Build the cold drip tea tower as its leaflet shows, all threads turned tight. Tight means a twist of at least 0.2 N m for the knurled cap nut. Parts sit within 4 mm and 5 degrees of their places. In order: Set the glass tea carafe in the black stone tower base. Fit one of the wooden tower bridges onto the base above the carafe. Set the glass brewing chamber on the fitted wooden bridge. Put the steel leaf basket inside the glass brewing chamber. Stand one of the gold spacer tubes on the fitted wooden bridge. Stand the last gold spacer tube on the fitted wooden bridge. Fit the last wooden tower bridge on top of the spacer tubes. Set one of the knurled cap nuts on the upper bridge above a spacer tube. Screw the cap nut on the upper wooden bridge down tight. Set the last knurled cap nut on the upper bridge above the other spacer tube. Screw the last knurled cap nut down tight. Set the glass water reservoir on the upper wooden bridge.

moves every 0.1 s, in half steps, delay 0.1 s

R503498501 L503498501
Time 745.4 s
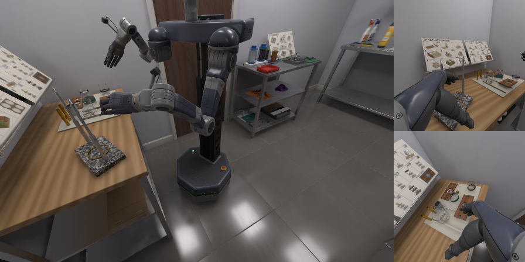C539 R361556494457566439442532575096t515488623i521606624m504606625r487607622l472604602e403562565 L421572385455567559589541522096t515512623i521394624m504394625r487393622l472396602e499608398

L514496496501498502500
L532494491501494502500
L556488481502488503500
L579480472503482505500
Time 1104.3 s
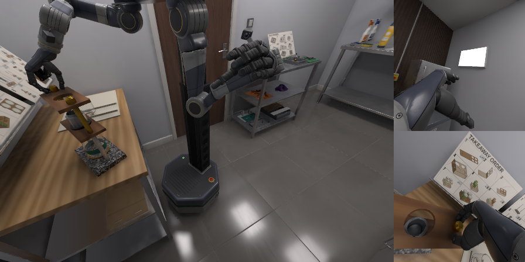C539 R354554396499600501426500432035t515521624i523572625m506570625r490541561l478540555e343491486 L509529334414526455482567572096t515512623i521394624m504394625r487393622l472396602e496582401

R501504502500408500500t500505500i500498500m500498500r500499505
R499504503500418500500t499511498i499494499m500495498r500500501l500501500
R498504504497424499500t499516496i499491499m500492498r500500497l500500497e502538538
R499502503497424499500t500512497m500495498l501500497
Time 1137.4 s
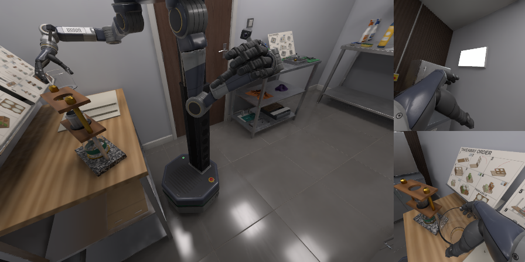C539 R328552440552581475458499409096t515491624i521607623m504602625r487600622l472600605e362524533 L509528334415526455482567572096t515512623i521394624m504394625r487393622l472396602e496582401

R553424448498482501500
R556428446498484501500e473464474
R559432447499484498500e470458469
R561436443499484498500e470460464
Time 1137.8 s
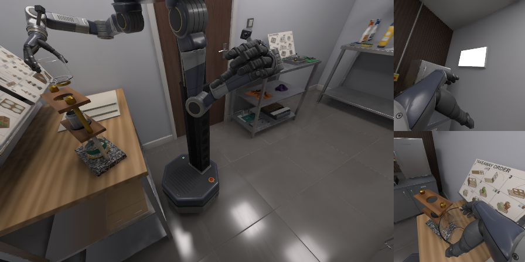C539 R339536428555581482470499405096t515491624i521607623m504602625r487600622l472600605e355516527 L509529334415526455482567572096t515512623i521394624m504394625r487393622l472396602e496582401

R564442439499484498500
R566448435500484500500
R570458433498486501500e472472445
R569470429497486499500t500516503i500489503e473476442
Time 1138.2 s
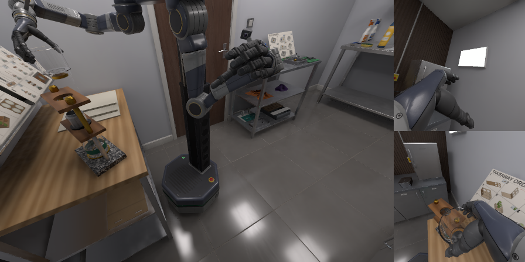C539 R353525413557581488482499402096t515491624i521607623m504602626r487600622l472600605e348509516 L509528334415526455482567572096t515512623i521394624m504394625r487393622l472396602e496582401

R568480427499488498500e475480434
R566494424500488500500e477482425
R562508420498490501500e480494423
R550518427497492499500e486502425
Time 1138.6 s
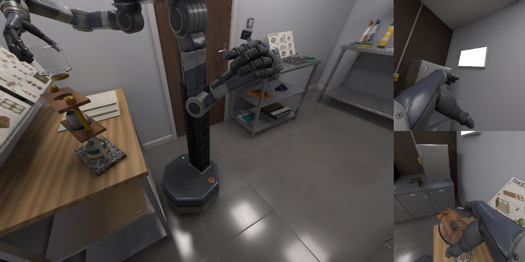C539 R367524395558581494491498400096t515491623i521606623m504602626r487600622l472600605e343505500 L509529334415526455482567572096t515512623i521394624m504394625r487393622l472396602e496582401

R536524439e492504442
R519526454500498500500
R506524466
R498516480
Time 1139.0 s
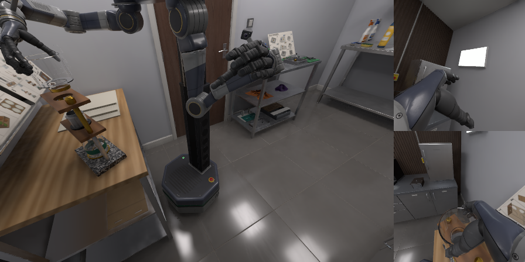C539 R372530384559581496494499400096t515491623i521606623m504602626r487600622l472600605e341507488 L509529334415526455482567572096t515512623i521394624m504394625r487393622l472396602e496582401

hold
hold
hold
hold
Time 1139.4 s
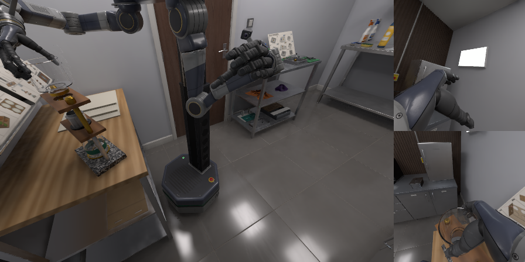C539 R372531383559581495494498400096t515491623i521606623m504602626r487600622l472600605e341507488 L509529334415526455482567572096t515512623i521394624m504394625r487393622l472396602e496582401

hold
R502504503
R502512503497502499500
R500516504
R500514504499500498500
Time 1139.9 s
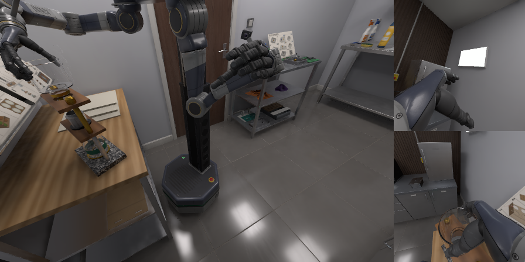C539 R372533383559581494493497400096t515491623i521606623m504602626r487600622l472600605e341509489 L509529334415526455482567572096t515512623i521394624m504394625r487393622l472396602e496582401

R502514503t501516503i499489503m500489501
R501516502
R501518502
R501518502e500506504
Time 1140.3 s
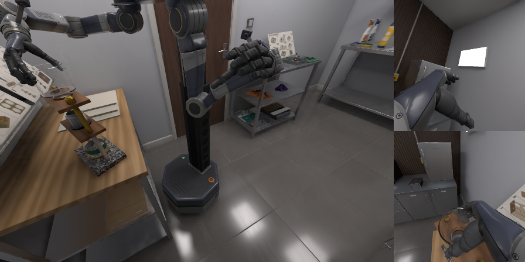C539 R372537383560580494493497400096t515490623i521606623m504602626r487599622l472600605e341512489 L509529334415526455482567572096t515512623i521394624m504394625r487393622l472396602e496582401

R502518503e500504504
R502514503
hold
hold
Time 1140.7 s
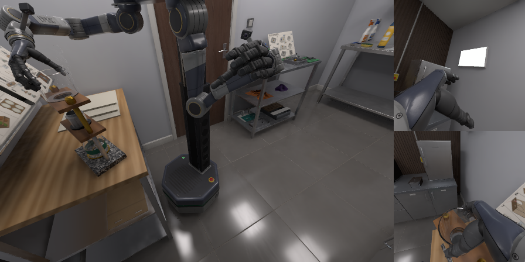C539 R372541383560580494493497400096t515490623i521606623m503601626r487599622l472600605e341513490 L509529334415526455482567572096t515512623i521394624m504394625r487393622l472396602e496582401

hold
R503500501t500508502i500495501m500495500r500499500
Rt500499500i500500501m500500501r500500501
R501498502t500499500i500502499m500502500r500502500l500501499
Rt500499500i500502499m500503500r500503500l500502499
Rt500499500i500502498m500504499r500504500l500504498
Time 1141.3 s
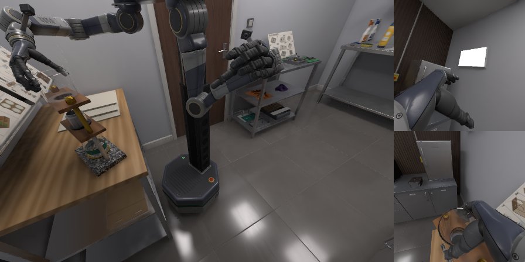C539 R372541383559580494493497400096t515486622i521608622m503603626r487600622l472600604e341513489 L509529334415526455482567572096t515512623i521394624m504394625r487393622l472396602e496582401

Rt500495498i500509494m500508496r500511496l500507495
Rt500487492i500517487m500515490r500516492l500512491
Rt500484488i500515490r501513493l500511492
Rt501491493i500507496m501509495r501510494
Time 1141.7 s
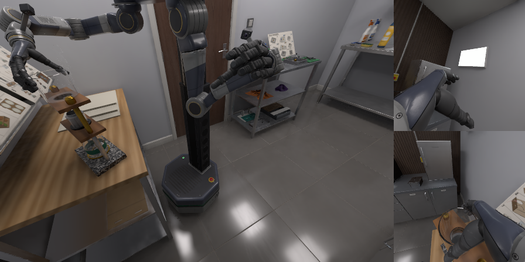C539 R372541383559580494493497400096t515476617i521621613m503616619r487615617l472609599e341513489 L509529334415526455482567572096t515512623i521394624m504394625r487393622l472396602e496582401

Rt500498498i500499502m501504498
Rt499502501i500495504r500503498l500504496
Rt500502501l500503497
hold
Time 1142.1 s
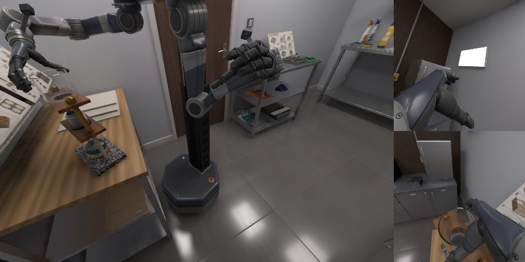C539 R372541383559580494493497400096t515471613i521622614m504622616r488622613l472616594e341513489 L509529334415526455482567572096t515512623i521394624m504394625r487393622l472396602e496582401

hold
hold
hold
hold
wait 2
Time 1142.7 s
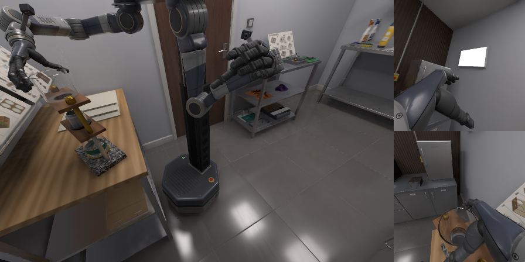C539 R372541383559580494493497400096t515473614i521621615m504622616r488622612l472616593e341513489 L509529334415526455482567572096t515512623i521394624m504394625r487393622l472396602e496582401

hold
R498492504
R491480505
R484466505
R478450506
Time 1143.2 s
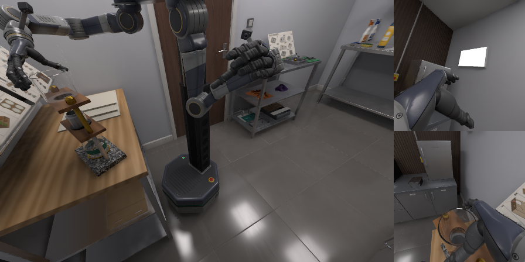C539 R370538383560580494493497400096t515473614i521621615m504622616r488622612l472616593e341512489 L509529334415526455482567572096t515512623i521394624m504394625r487393622l472396602e496582401

R477434511e498466501
R476420519e500456504
R487412526e501454506
R504414535e504458519
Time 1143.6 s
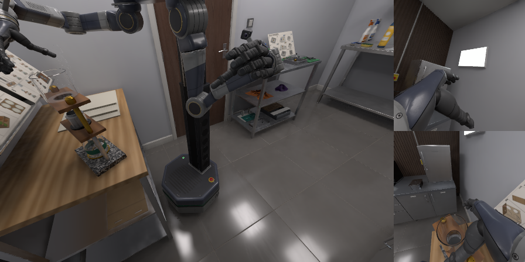C539 R365523386559580494493497400096t515473614i521621615m504622616r488622612l472616593e341503491 L509529334415526455482567572096t515512623i521394624m504394625r487393622l472396602e496582401

R522424541e506460526
R540436544
R544454539
R536472530e501506513
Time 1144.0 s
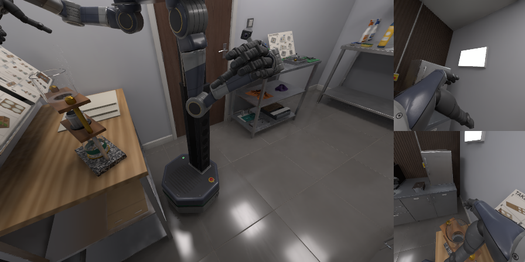C539 R371507395559580494493497400096t515473614i521621615m504622616r488622612l472616593e343496497 L509529334415526455482567572096t515512623i521394624m504394625r487393622l472396602e496582401

R522484517e497518499
R509494507
hold
hold
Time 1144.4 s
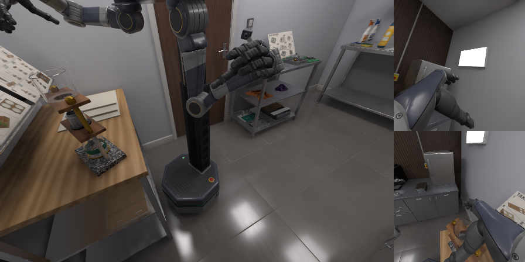C539 R375504397559580494493497400096t515473614i521621615m504622616r488622612l472616593e343498497 L509529334415526455482567572096t515512623i521394624m504394625r487393622l472396602e496582401

hold
hold
hold
R502500503
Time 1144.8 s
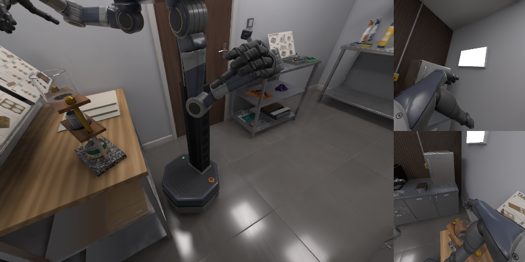C539 R375504398559580494493497400096t515473614i521621615m504622616r488622612l472616593e343498497 L509529334415526455482567572096t515512623i521394624m504394625r487393622l472396602e496582401

hold
hold
hold
hold
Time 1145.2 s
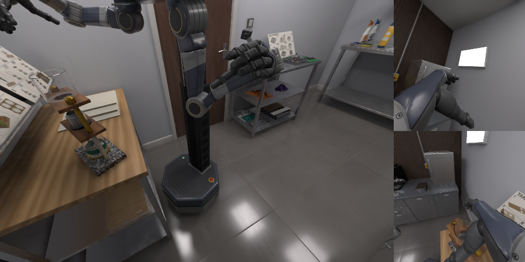C539 R375504398560580494493497400096t515473614i521621615m504622616r488622612l472616593e343498497 L509529334415526455482567572096t515512623i521394624m504394625r487393622l472396602e496582401

hold
hold
hold
hold
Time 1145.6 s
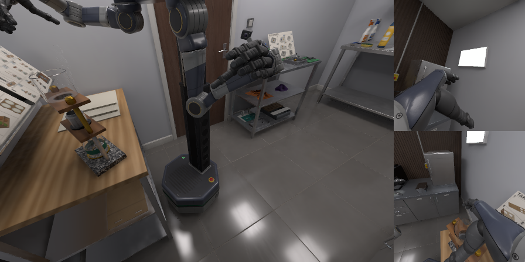C539 R375504398560580494493497400096t515473614i521621615m504622616r488622612l472616593e343498497 L509529334415526455482567572096t515512623i521394624m504394625r487393622l472396602e496582401

done
